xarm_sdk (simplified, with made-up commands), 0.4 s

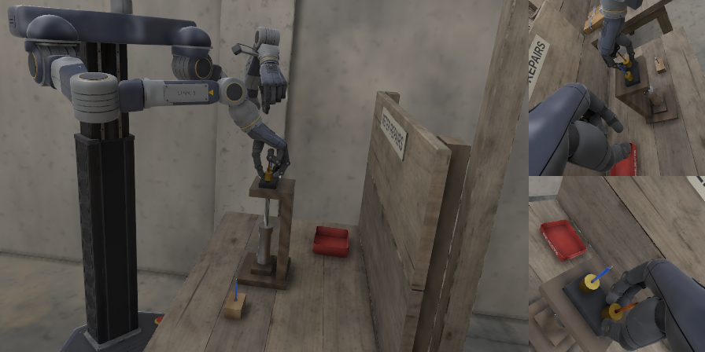R 509 160 308, 0 -1 -100, 48 88 -1, 19, tips 16 30 124, 24 63 125, 6 64 125, -10 42 56, -22 42 51. L 312 327 434, 0 0 -100, -86 51 0, 5, tips 15 -32 124, 16 -60 125, 6 -44 74, -10 -40 66, -21 -39 60. Base. Camera 1285 -613 642, -68 67 -30, 68 73 6
right.set_servo_cartesian([509.1, 159.9, 308.4, -179.7, 0.3, 151.5])
right.set_gripper_position(164)
right.move_thumb(15.7, 30.0, 124.1)
right.move_index(24.2, 62.8, 124.9)
right.move_middle(5.8, 64.3, 124.9)
right.move_ring(-9.9, 42.1, 56.2)
right.move_little(-21.8, 41.8, 50.7)
left.set_servo_cartesian([311.5, 327.0, 433.8, 180.0, -0.2, -120.8])
left.set_gripper_position(45)
left.move_thumb(14.6, -32.1, 124.5)
left.move_index(15.6, -60.5, 124.9)
left.move_middle(6.2, -43.8, 74.4)
left.move_ring(-9.9, -40.1, 66.0)
left.move_little(-21.3, -38.9, 59.8)
base.move(0.0, 0.0, 0.0)

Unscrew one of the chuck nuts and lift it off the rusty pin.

right.set_servo_cartesian([510.1, 161.4, 308.3, -179.6, -0.1, 109.6])
right.set_gripper_position(186)
right.move_thumb(15.7, 29.0, 124.1)
right.move_index(24.2, 64.8, 124.9)
right.move_middle(5.8, 65.3, 124.9)
right.move_ring(-9.9, 40.1, 59.2)
right.move_little(-21.8, 40.8, 51.7)
left.set_servo_cartesian([311.8, 327.2, 433.6, 180.0, -0.2, -120.8])
left.set_gripper_position(49)
left.move_thumb(14.7, -32.2, 124.5)
left.move_index(15.2, -61.1, 125.0)
left.move_middle(6.1, -43.7, 74.4)
left.move_little(-21.0, -38.9, 59.9)
